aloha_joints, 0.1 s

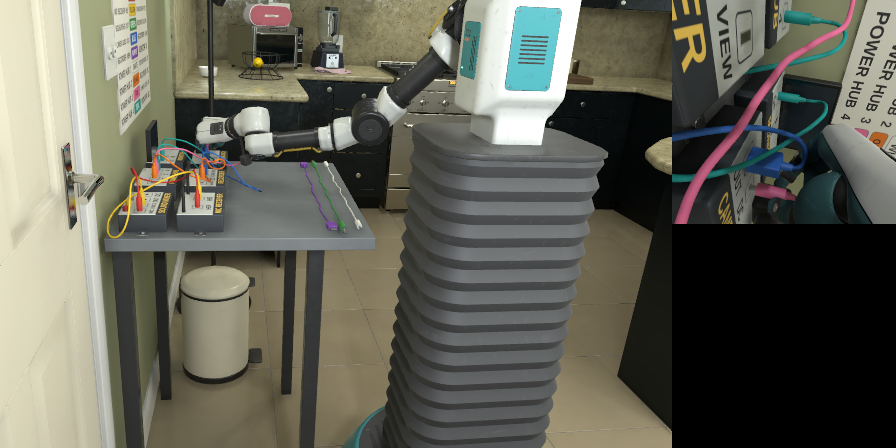R joints 32 19 46 -48 -28 7, 623 -541 926, 15 -84 -52, 99 11 10, 0, tips 14 36 125, 16 58 126, 7 45 63, -10 43 56, -22 42 51. Torso joints 415. Base. Camera 543 1217 1338, -16 -93 -34, -99 15 6
[0.565, 0.335, 0.801, -0.841, -0.487, 0.114, 0.00, 0.014, 0.036, 0.125, 0.016, 0.058, 0.126, 0.007, 0.045, 0.063, -0.010, 0.043, 0.056, -0.022, 0.042, 0.051, 0.415, 0.000, 0.000, 0.000]

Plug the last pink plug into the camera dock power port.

[0.568, 0.335, 0.774, -0.870, -0.472, 0.147, 0.00, 0.016, 0.050, 0.120, 0.018, 0.043, 0.121, 0.007, 0.045, 0.064, -0.010, 0.043, 0.056, -0.022, 0.042, 0.051, 0.415, 0.000, 0.000, 0.000]
